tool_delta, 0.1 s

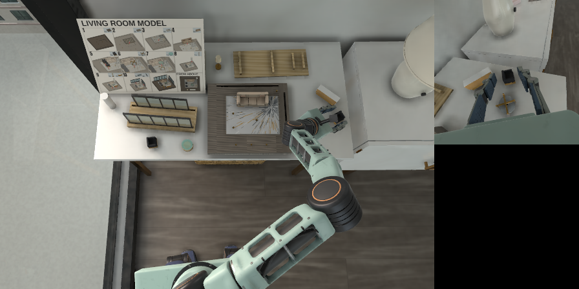R 435 1106 412, 72 56 41, 50 -1 -87, 58. Base. Camera 1172, 0 96 27, 100 0 0

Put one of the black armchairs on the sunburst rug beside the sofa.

R495500509500500501500 B500500500
